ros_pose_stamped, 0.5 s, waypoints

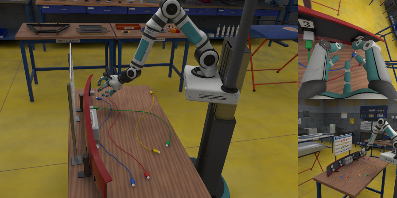R 660 38 141, 77 -17 -61, -39 -88 -25, 50, tips 0 -33 147, 32 -10 146, 19 26 146, -19 27 147, -31 -10 147. Base. Camera 311 1442 910, 4 -87 -50, -99 -8 7
pose: {position: {x: 0.6603, y: 0.0377, z: 0.1414}, orientation: {x: -0.865, y: 0.239, z: -0.441, w: 0.023}}
gripper: {position: 0.0497}
thumb: {thumb_x: 0.0000, thumb_y: -0.0326, thumb_z: 0.1468}
index: {index_x: 0.0317, index_y: -0.0099, index_z: 0.1465}
middle: {middle_x: 0.0194, middle_y: 0.0264, middle_z: 0.1463}
ring: {ring_x: -0.0191, ring_y: 0.0271, ring_z: 0.1469}
little: {little_x: -0.0314, little_y: -0.0104, little_z: 0.1465}
base: {forward: 0.0000, left: 0.0000, turn_left: 0.000}

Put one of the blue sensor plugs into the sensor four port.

pose: {position: {x: 0.6877, y: -0.0222, z: 0.0994}, orientation: {x: -0.848, y: 0.319, z: -0.423, w: -0.019}}
gripper: {position: 0.0498}
thumb: {thumb_x: 0.0000, thumb_y: -0.0327, thumb_z: 0.1468}
index: {index_x: 0.0318, index_y: -0.0099, index_z: 0.1464}
middle: {middle_x: 0.0195, middle_y: 0.0264, middle_z: 0.1462}
ring: {ring_x: -0.0193, ring_y: 0.0271, ring_z: 0.1468}
little: {little_x: -0.0312, little_y: -0.0107, little_z: 0.1464}
